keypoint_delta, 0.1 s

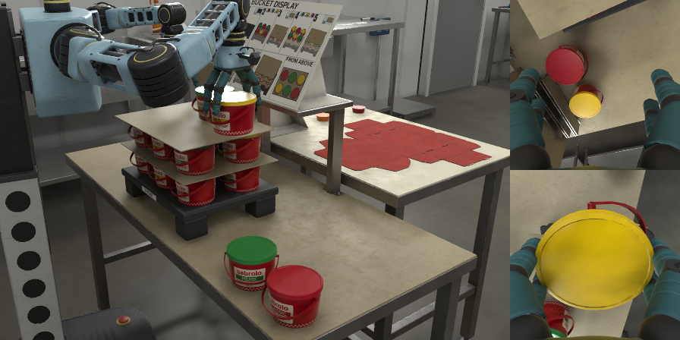R -54 316 1222, -1 100 0, -76 -1 -64, 106, tips 20 -61 132, 19 62 132, -19 62 132, -19 -62 132. L -255 384 1713, 1 100 -1, -96 0 -26, 112, tips 19 65 131, 19 -65 132, -19 -66 131, -19 66 131. Base. Camera 675, 0 37 93, 100 1 0

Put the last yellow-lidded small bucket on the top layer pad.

R515501572493499487510500514t499540503i502436495m502436495r502564495 L491528565497499508500499497t500499501i500501500m500501500r500500500 B500500500
